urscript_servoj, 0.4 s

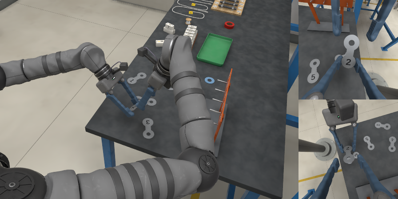R joints 69 43 -57 89 -129 116 -87, 579 -212 987, -1 34 -94, 100 0 -1, 64. L joints 58 8 -60 72 -122 78 -64, 580 -158 903, 0 -71 -71, -100 1 -1, 38. Camera -29 -503 1672, 63 29 -72, 46 -88 5
servoj([1.2055, 0.7554, -0.9941, 1.5501, -2.2552, 2.0282, -1.5214]) # right
rq_move(124) # right
servoj([1.0116, 0.1349, -1.0423, 1.2625, -2.1230, 1.3527, -1.1219]) # left
rq_move(177) # left

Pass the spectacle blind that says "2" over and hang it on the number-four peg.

servoj([1.1383, 0.7303, -0.9897, 1.5549, -2.2767, 1.9606, -1.4956]) # right
rq_move(202) # right
servoj([1.0116, 0.1353, -1.0421, 1.2634, -2.1225, 1.3530, -1.1220]) # left
rq_move(202) # left
